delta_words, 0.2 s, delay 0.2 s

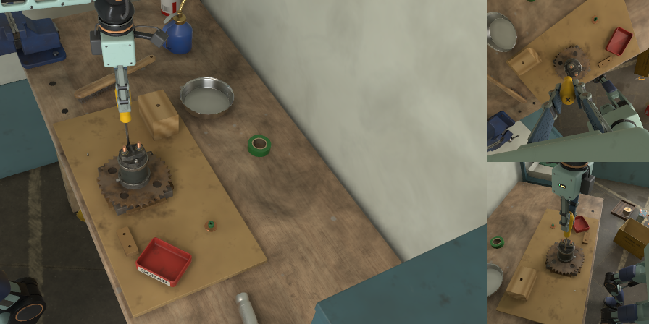R -183 843 884, 0 100 0, 19 0 -98, 26. Camera 1125, 6 76 65, 100 -8 0

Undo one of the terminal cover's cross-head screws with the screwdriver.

R left 1 down 3 ccw 49 close 26
